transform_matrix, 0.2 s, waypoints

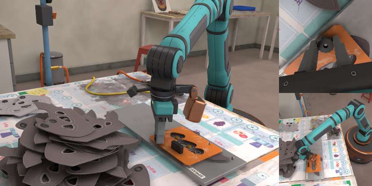R 925 108 41, 0 0 -100, -78 -62 0, 29. Base. Camera 1594 471 464, -78 -51 -36, -56 83 4
matrix: 0.623 -0.782 0.001 0.925 -0.782 -0.623 -0.004 0.108 0.004 0.001 -1.000 0.041; gripper: 0.029
base: 0.000 0.000 0.000

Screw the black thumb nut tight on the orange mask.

matrix: 0.035 -0.999 -0.002 0.925 -0.999 -0.035 -0.004 0.109 0.004 0.002 -1.000 0.041; gripper: 0.000
